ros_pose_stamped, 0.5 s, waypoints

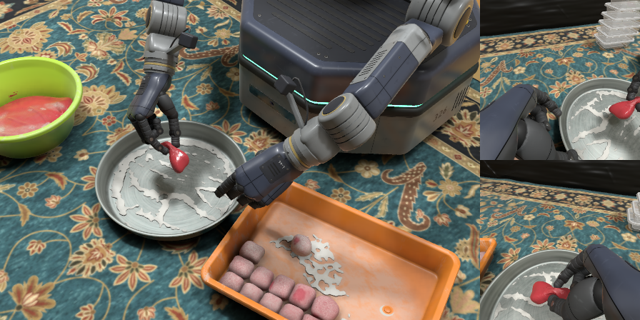R 494 -34 122, -1 57 -82, 100 1 0, 3, tips 15 33 124, 16 58 125, 6 44 70, -10 41 61, -22 40 55. L 468 130 140, 1 -57 -82, -100 -3 1, 35, tips 15 -13 124, 15 -81 125, 6 -43 73, -10 -40 66, -21 -39 59. Camera 885 601 897, -45 -50 -74, -74 67 0
right_pose: {position: {x: 0.4937, y: -0.0339, z: 0.1219}, orientation: {x: -0.673, y: -0.678, z: -0.208, w: 0.211}}
right_gripper: {position: 0.0029}
right_thumb: {thumb_x: 0.0154, thumb_y: 0.0329, thumb_z: 0.1238}
right_index: {index_x: 0.0159, index_y: 0.0578, index_z: 0.1247}
right_middle: {middle_x: 0.0062, middle_y: 0.0439, middle_z: 0.0695}
right_ring: {ring_x: -0.0097, ring_y: 0.0407, ring_z: 0.0613}
right_little: {little_x: -0.0217, little_y: 0.0402, little_z: 0.0554}
left_pose: {position: {x: 0.4680, y: 0.1297, z: 0.1398}, orientation: {x: 0.686, y: -0.664, z: 0.210, w: 0.210}}
left_gripper: {position: 0.0346}
left_thumb: {thumb_x: 0.0151, thumb_y: -0.0127, thumb_z: 0.1242}
left_index: {index_x: 0.0152, index_y: -0.0812, index_z: 0.1253}
left_middle: {middle_x: 0.0061, middle_y: -0.0435, middle_z: 0.0729}
left_ring: {ring_x: -0.0099, ring_y: -0.0404, ring_z: 0.0655}
left_little: {little_x: -0.0213, little_y: -0.0390, little_z: 0.0590}

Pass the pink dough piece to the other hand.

right_pose: {position: {x: 0.4952, y: -0.0338, z: 0.1226}, orientation: {x: -0.675, y: -0.675, z: -0.213, w: 0.211}}
right_gripper: {position: 0.0000}
right_thumb: {thumb_x: 0.0156, thumb_y: 0.0346, thumb_z: 0.1233}
right_index: {index_x: 0.0161, index_y: 0.0564, index_z: 0.1240}
right_middle: {middle_x: 0.0062, middle_y: 0.0438, middle_z: 0.0693}
right_ring: {ring_x: -0.0098, ring_y: 0.0411, ring_z: 0.0619}
right_little: {little_x: -0.0213, little_y: 0.0402, little_z: 0.0558}
left_pose: {position: {x: 0.4952, y: 0.0126, z: 0.1128}, orientation: {x: 0.632, y: -0.630, z: 0.319, w: 0.321}}
left_gripper: {position: 0.0334}
left_thumb: {thumb_x: 0.0150, thumb_y: -0.0131, thumb_z: 0.1252}
left_index: {index_x: 0.0152, index_y: -0.0802, index_z: 0.1253}
left_middle: {middle_x: 0.0055, middle_y: -0.0435, middle_z: 0.0742}
left_ring: {ring_x: -0.0099, ring_y: -0.0404, ring_z: 0.0665}
left_little: {little_x: -0.0213, little_y: -0.0390, little_z: 0.0600}
